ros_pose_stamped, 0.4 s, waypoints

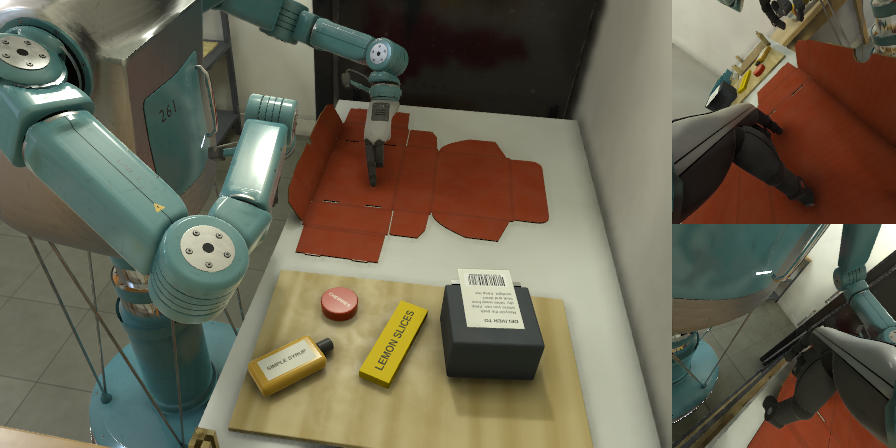R 275 19 87, 0 0 -100, -27 96 0, 41, tips 15 9 117, 15 86 118, 6 44 75. L 430 237 14, 1 -1 -100, -8 100 -1, 66, tips 14 9 124, 14 -99 125, 6 -44 72. Base. Camera 549 -770 675, -15 76 -63, 98 19 -1
right_pose: {position: {x: 0.2755, y: 0.0187, z: 0.0870}, orientation: {x: 0.135, y: -0.991, z: -0.002, w: 0.000}}
right_gripper: {position: 0.0411}
right_thumb: {thumb_x: 0.0150, thumb_y: 0.0085, thumb_z: 0.1173}
right_index: {index_x: 0.0150, index_y: 0.0857, index_z: 0.1180}
right_middle: {middle_x: 0.0061, middle_y: 0.0436, middle_z: 0.0748}
left_pose: {position: {x: 0.4298, y: 0.2373, z: 0.0142}, orientation: {x: -0.039, y: 0.999, z: -0.006, w: 0.006}}
left_gripper: {position: 0.0656}
left_thumb: {thumb_x: 0.0137, thumb_y: 0.0091, thumb_z: 0.1239}
left_index: {index_x: 0.0137, index_y: -0.0992, index_z: 0.1253}
left_middle: {middle_x: 0.0063, middle_y: -0.0439, middle_z: 0.0725}
base: {forward: 0.0000, left: 0.0000, turn_left: 0.000}

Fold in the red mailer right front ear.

right_pose: {position: {x: 0.2855, y: 0.0188, z: 0.0508}, orientation: {x: 0.146, y: -0.989, z: -0.002, w: 0.000}}
right_gripper: {position: 0.0412}
right_thumb: {thumb_x: 0.0149, thumb_y: 0.0090, thumb_z: 0.1166}
right_index: {index_x: 0.0151, index_y: 0.0857, index_z: 0.1179}
right_middle: {middle_x: 0.0061, middle_y: 0.0436, middle_z: 0.0749}
left_pose: {position: {x: 0.4267, y: 0.2390, z: 0.0012}, orientation: {x: -0.038, y: 0.999, z: -0.007, w: 0.000}}
left_gripper: {position: 0.0629}
left_thumb: {thumb_x: 0.0155, thumb_y: 0.0065, thumb_z: 0.1250}
left_index: {index_x: 0.0153, index_y: -0.0996, index_z: 0.1254}
left_middle: {middle_x: 0.0063, middle_y: -0.0439, middle_z: 0.0726}
